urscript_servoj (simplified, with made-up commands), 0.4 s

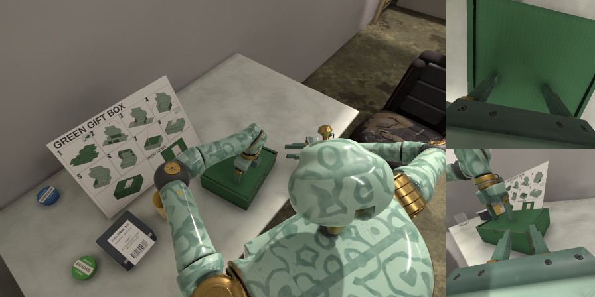R joints 24 78 -55 107 2 48 -151, 420 -256 1004, 48 88 -1, 88 -48 0, 36. L joints 97 0 -99 86 -125 100 84, 436 -61 990, 9 5 -99, 46 -89 0, 90. Torso joints 364. Base. Camera -21 263 1835, 55 -29 -79, -48 -88 -1
right: servoj([0.4149, 1.3549, -0.9627, 1.8588, 0.0416, 0.8391, -2.6310])
right: rq_move(172)
left: servoj([1.6865, -0.0076, -1.7358, 1.5007, -2.1802, 1.7456, 1.4607])
left: rq_move(47)
set_torso([0.364])
set_base([0.000, 0.000, 0.0000])

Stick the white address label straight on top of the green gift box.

right: servoj([0.8740, 1.3032, -1.2446, 2.0851, -0.2655, 0.3759, -1.6467])
left: servoj([1.8006, 0.0203, -1.7010, 1.4828, -2.1214, 1.8126, 1.3778])
left: rq_move(166)
set_base([0.000, 0.000, -0.0001])
